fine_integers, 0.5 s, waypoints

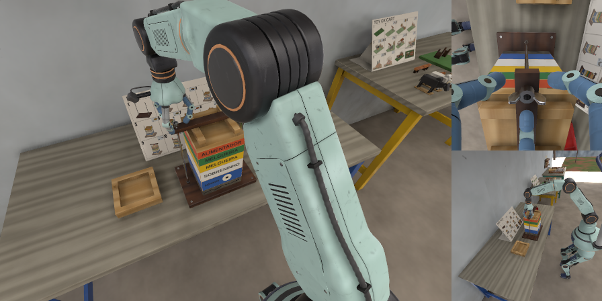R 560 20 1088, 1 0 -100, 79 -61 1, 53, tips 0 -35 146, 30 17 147, -30 17 147. Base. Camera 40 167 1521, 57 -37 -74, -54 -84 0
55964,2045,108762,28130,13906,71,5343,0,-3499,14635,2991,1734,14684,-2993,1731,14684,0,0,0

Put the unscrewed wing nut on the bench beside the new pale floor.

56051,2027,108748,28261,13823,-6,3848,0,-2695,14659,2200,1263,14687,-2201,1260,14687,13,4,3
